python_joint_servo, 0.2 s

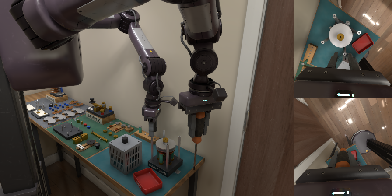R joints 115 53 -127 115 -69 7 -123, 431 -250 333, 0 0 -100, -100 -1 0, 29. L joints 89 13 -126 96 -55 -4 -44, 403 47 180, -1 0 -100, -59 -81 0, 34. Torso joints 946. Base. Camera 116 -721 647, 30 88 -36, 94 -33 -1
right.servo_j([2.009, 0.923, -2.217, 2.001, -1.199, 0.117, -2.139])
right.gripper.move(0.029)
left.servo_j([1.561, 0.229, -2.193, 1.683, -0.953, -0.074, -0.765])
left.gripper.move(0.034)
torso.move(0.946)
base.move(0.000, 0.000, 0.000)

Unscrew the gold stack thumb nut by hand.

right.servo_j([2.015, 0.924, -2.215, 2.004, -1.203, 0.121, -2.137])
right.gripper.move(0.000)
left.servo_j([1.565, 0.194, -2.202, 1.611, -0.934, -0.036, -1.242])
torso.move(0.944)
